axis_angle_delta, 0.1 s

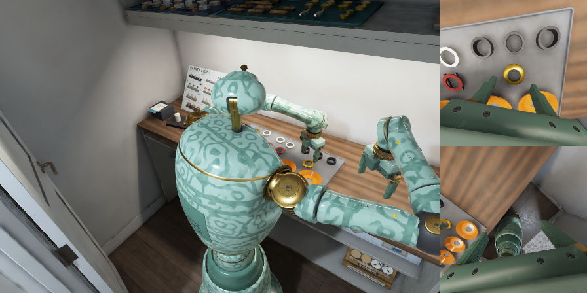R 370 -336 1087, -2 0 -100, -39 -92 1, 110. L 507 5 904, -1 1 -100, -18 -98 -1, 70. Base. Camera -338 -549 1772, 42 66 -63, 79 -60 -10

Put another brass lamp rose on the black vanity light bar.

right position: 0.0 0.0 0.0
left position: 0.2 -0.1 -1.4; rotation: -0.76 -0.27 -0.60 0.8
base: 0.0 0.0 0.0
